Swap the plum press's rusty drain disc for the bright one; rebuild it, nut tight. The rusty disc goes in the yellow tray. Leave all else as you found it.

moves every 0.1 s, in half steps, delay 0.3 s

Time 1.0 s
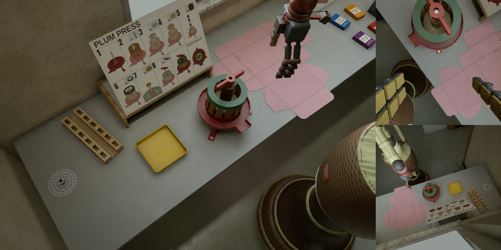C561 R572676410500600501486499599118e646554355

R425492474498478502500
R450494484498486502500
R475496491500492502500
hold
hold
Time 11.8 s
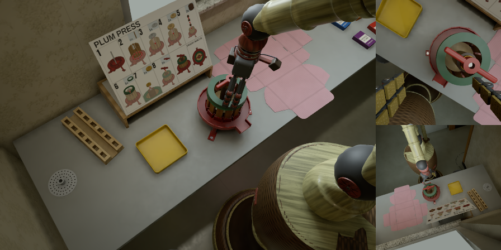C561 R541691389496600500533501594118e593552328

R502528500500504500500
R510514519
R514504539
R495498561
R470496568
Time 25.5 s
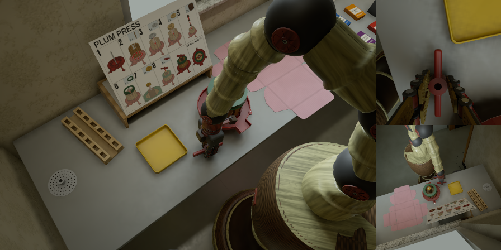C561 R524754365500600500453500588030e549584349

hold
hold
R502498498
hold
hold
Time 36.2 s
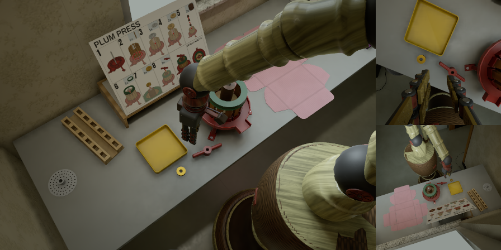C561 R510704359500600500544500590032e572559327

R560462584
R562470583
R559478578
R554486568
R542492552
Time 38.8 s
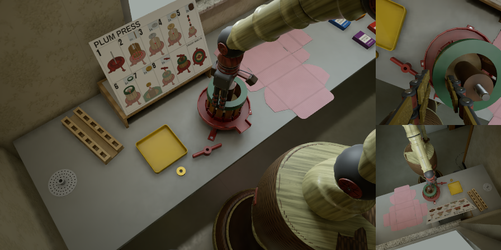C561 R534712393501600500545500589032e578562344

hold
R502498500
hold
hold
R502492498
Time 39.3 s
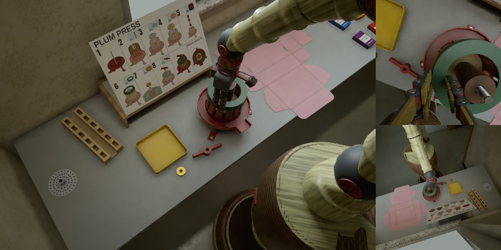C561 R534713393501600500545500589024e577563344

R502484498
R502470498
R502458498
R502444498
R502432498
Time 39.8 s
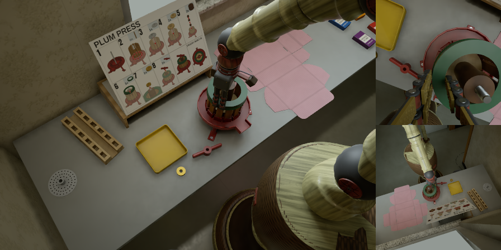C561 R534711394501600500545500589023e579561343

R500426498
R500426498
R500438500
R502456500
R502474500
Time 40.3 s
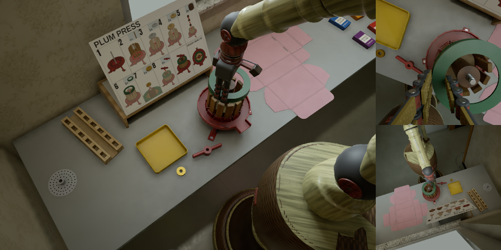C561 R534696393500600500545500589023e586556335

hold
hold
hold
hold
R502496496
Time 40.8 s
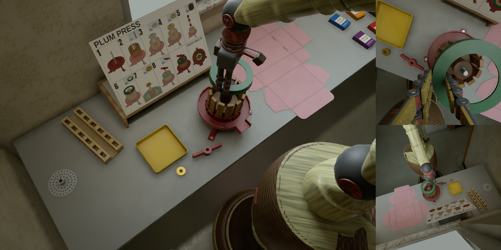C561 R534688394501600500545500589023e588554332

hold
R502496496
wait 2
R511496507
R520496520
R539496542
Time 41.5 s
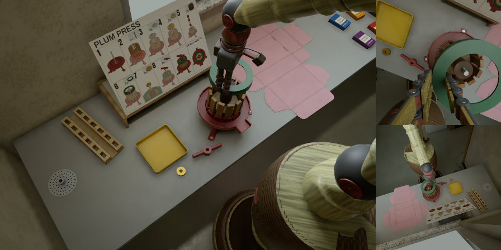C561 R534688393501600500545500589023e588554332

R553496560
R565496573
R572498580502500500500
R574500582
R572506582
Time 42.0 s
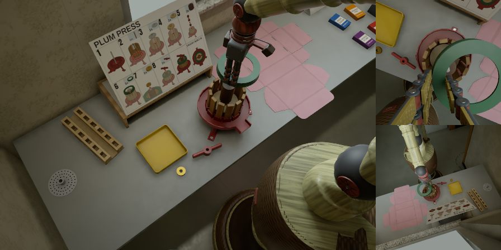C561 R544688405500600499545501589023e590555337

R569524579
R565542573
R557562562
R548576553
R541588544
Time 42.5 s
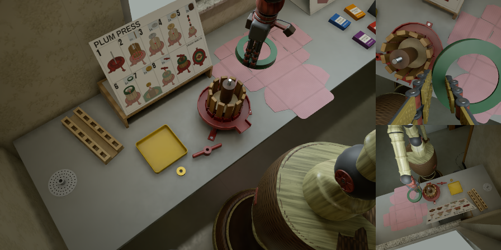C561 R562694427499600499545501589023e592559351

R536594536
R529600529
R522604520
R516604514
R511606509
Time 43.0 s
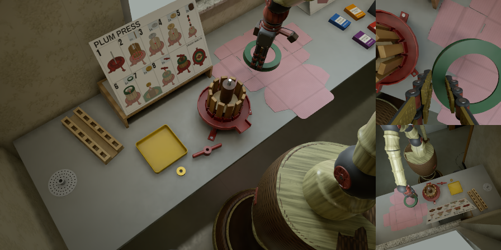C561 R572717439500600499545501589023e591572370

R509598507
R508588503
R506564501
R502544498502500502515
R500528498
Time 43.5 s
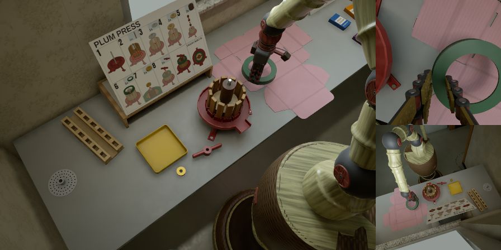C561 R575744442500600499545501589023e589588386

R502522496
R502512498
hold
hold
hold
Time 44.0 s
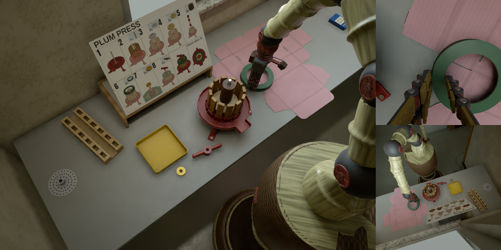C561 R575752442500600500545500589032e589593390

R500482498
R500466498
R500436498
R502414496500500500516
R498394496
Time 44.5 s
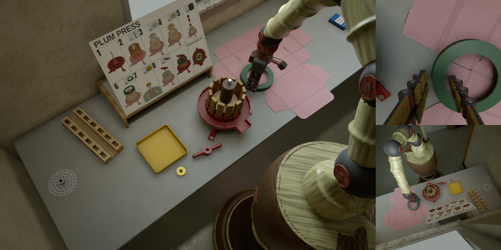C561 R575750442500600500545500589039e589591388

R495388493
R490384487
R486384485
R482386482
R479390474
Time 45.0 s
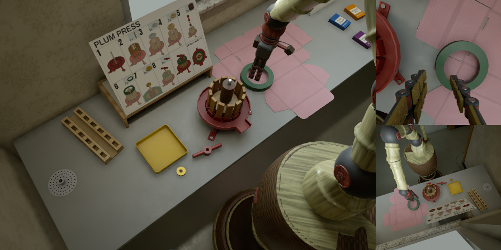C561 R574727441500600501545500589047e591579378

R468396465
R459404454
R445422440
R434440431
R427464424
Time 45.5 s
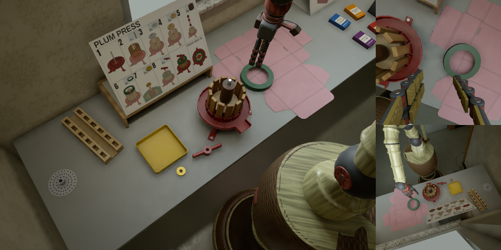C561 R568700435500600501545499589055e593564360

R424482420
R427496422
R435498429
R452498447
R470496465
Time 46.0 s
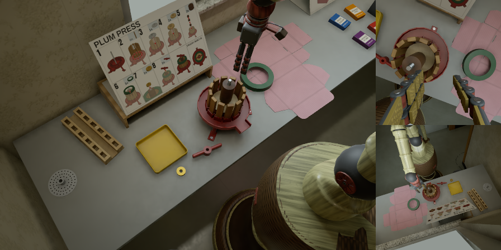C561 R550689417500600501545499589055e590557344

R488498481
hold
hold
hold
R500508498
